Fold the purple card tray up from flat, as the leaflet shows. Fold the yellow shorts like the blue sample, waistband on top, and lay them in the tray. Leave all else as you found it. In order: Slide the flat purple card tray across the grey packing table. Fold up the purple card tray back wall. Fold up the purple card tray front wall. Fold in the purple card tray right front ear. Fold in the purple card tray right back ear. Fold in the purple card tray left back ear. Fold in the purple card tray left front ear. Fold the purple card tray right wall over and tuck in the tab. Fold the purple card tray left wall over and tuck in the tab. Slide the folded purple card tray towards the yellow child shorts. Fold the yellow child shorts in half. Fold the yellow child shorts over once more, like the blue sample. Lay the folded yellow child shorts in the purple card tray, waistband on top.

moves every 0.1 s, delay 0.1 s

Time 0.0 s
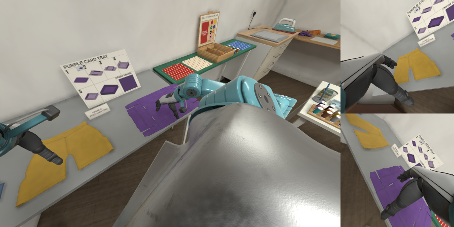C550 R496614347500600500412500547096t515488623i521606624m504606625e587572318 L414577281500600500588500453096t515512623i521394624m504394625e401531205 E438550

hold
E509500
E530500
E561500
E594500
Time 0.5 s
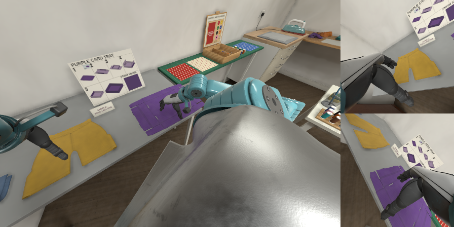C550 R504614347500600500415500553096t515488623i521606624m504606625e593572311 L418577287500600500585500447096t515512623i521394624m504394625e399531212 E442550

E621500
E638501
E644501
E638501
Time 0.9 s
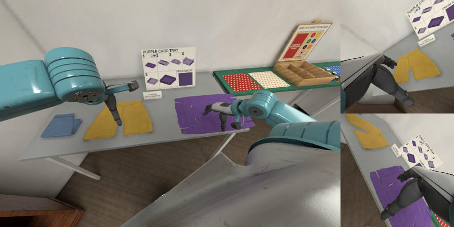C550 R561614329500600500453500588096t515488623i521606624m504606625e621572253 L457577321500600500546500411096t515512623i521394624m504394625e403531265 E472550

E621500
E593500
E558500
hold
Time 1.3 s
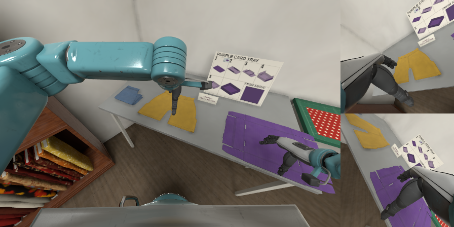C550 R601614286500600500502500600096t515488623i521606624m504606625e616572191 L506577330500600500497500400096t515512623i521394624m504394625e432531308 E501550

hold
hold
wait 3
E499500
E489498
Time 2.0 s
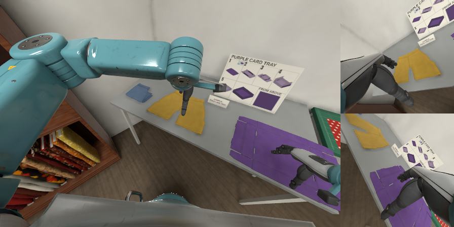C550 R605614280500600500509500600096t515488623i521606624m504606625e613572184 L513577330500600500491500400096t515512623i521394624m504394625e437531312 E505550

E469495
E440490
E410485
E383481
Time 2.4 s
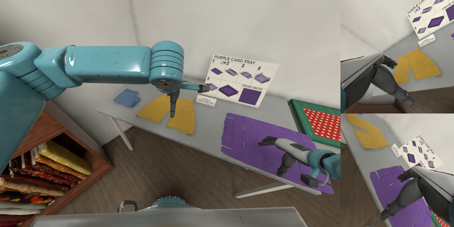C549 R595614296500600500492500600096t515488623i521606624m504606625e620573203 L496577330500600500507500400096t515512623i521394624m504394625e425532300 E496548

E361477
E347475
E341474
E344474
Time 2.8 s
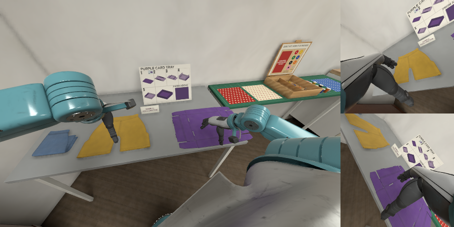C542 R531616341500600500430500571096t515488623i521606624m504606625e609575286 L433579303500600500570500428096t515512623i521394624m504394625e397534235 E456542

E355476
E373479
E399483
E429488
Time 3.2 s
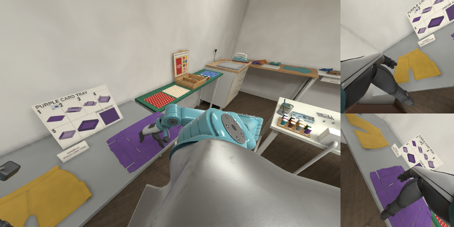C537 R464618339500600500402500521096t515488623i521606624m504606625e560577336 L403581253500600500598500479096t515512623i521394624m504394625e412536176 E422536

hold
hold
hold
hold
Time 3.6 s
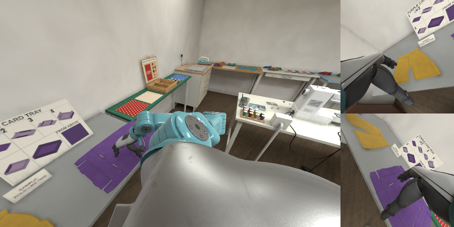C535 R450619333500600500400500507096t515488623i521606624m504606625e545577343 L401582240500600500600500492096t515512623i521394624m504394625e420536165 E414535

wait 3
B500499499
B501493495
B502484489
B504473482
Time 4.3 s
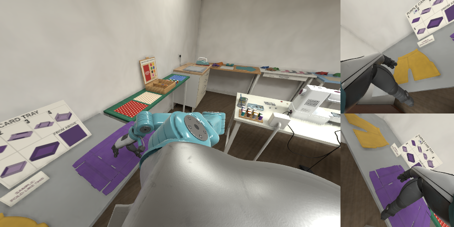C535 R449619333500600500400500507096t515488623i521606624m504606625e544577343 L401582240500600500600500493096t515512623i521394624m504394625e420536164 E414535

B505463476
B505455470
B505448465
B506442461
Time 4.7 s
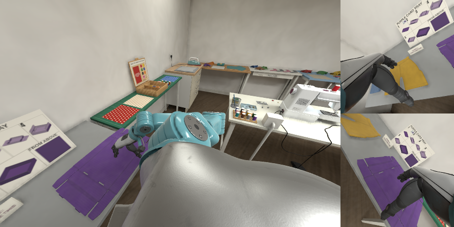C535 R449619333500600500400500507096t515488623i521606624m504606625e544577341 L401582240500600500600500493096t515512623i521394624m504394625e421536161 E414535

B507438459
B507436457
B507435456
B506435456
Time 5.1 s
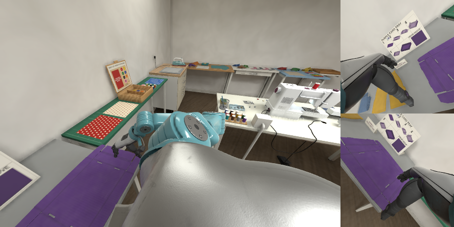C535 R449619333500600500400500507096t515488623i521606624m504606625e545577343 L401582240500600500600500493096t515512623i521394624m504394625e420536165 E414535

B506437457
B506441460
B506447464
B505454469
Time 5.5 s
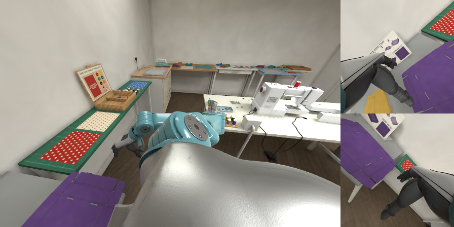C535 R449619333500600500400500507096t515488623i521606624m504606625e544577340 L401582240500600500600500493096t515512623i521394624m504394625e421536160 E414535

B505461474
B504470480
B503480486
B501490493
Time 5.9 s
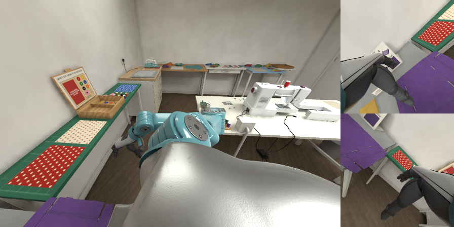C535 R449619333500600500400500507096t515488623i521606624m504606625e544577342 L401582240500600500600500493096t515512623i521394624m504394625e420536163 E414535

hold
hold
hold
hold
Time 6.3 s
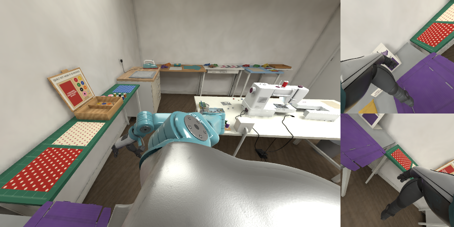C535 R449619333500600500400500507096t515488623i521606624m504606625e545577344 L401582240500600500600500493096t515512623i521394624m504394625e420536165 E414535

hold
hold
hold
E507502
E527506
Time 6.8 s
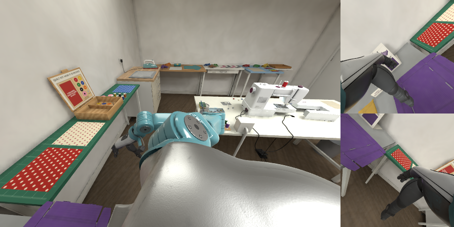C535 R450619333500600500400500508096t515488623i521606624m504606625e545577343 L401582241500600500600500492096t515512623i521394624m504394625e419536165 E414535

E555513
E587520
E615527
E637532
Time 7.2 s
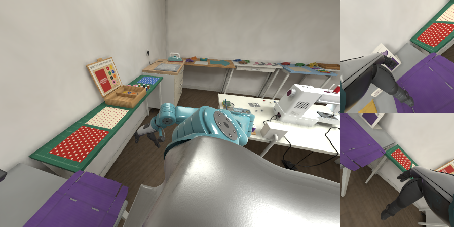C540 R486617344500600500408500539096t515488623i521606624m504606625e580576323 L410580272500600500592500461096t515512623i521394624m504394625e403535195 E433539

E651535
E656536
E652536
E640533
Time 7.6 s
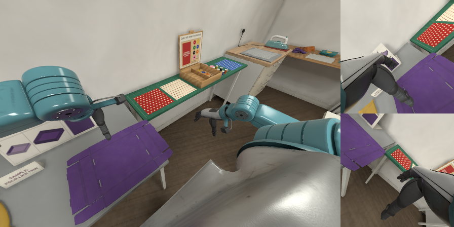C549 R560614329500600500452500588096t515488623i521606624m504606625e621573254 L456577320500600500547500412096t515512623i521394624m504394625e403532264 E472548

E620528
E592521
E559514
hold
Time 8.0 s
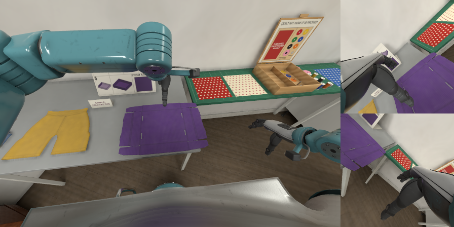C554 R596612297500600500493500600096t515488623i521606624m504606625e619571203 L497575331500600500507500400096t515512623i521394624m504394625e425530302 E496554

hold
hold
hold
hold
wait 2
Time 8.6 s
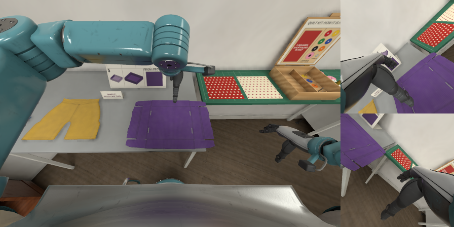C555 R600612290500600500500500600096t515488623i521606624m504606625e617570196 L504575331500600500500500400096t515512623i521394624m504394625e430529307 E500555

Rm500498500
Ri498500500m500481499
Ri496500500m500456485
Ri495500500m501444462
Rm502458456
Ri498500500m502481468
